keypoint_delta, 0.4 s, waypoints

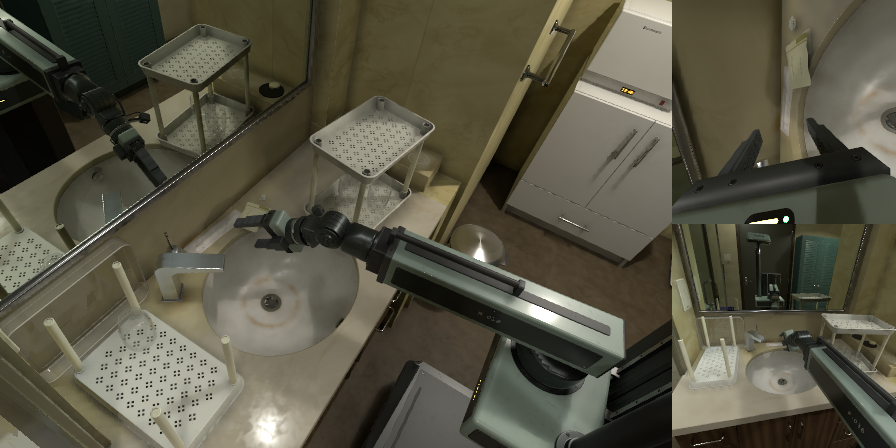R -118 858 694, -76 55 34, 57 82 -5, 76. Camera 1791, 9 75 65, 99 -12 0

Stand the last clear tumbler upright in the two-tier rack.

R502482480481468421455468360
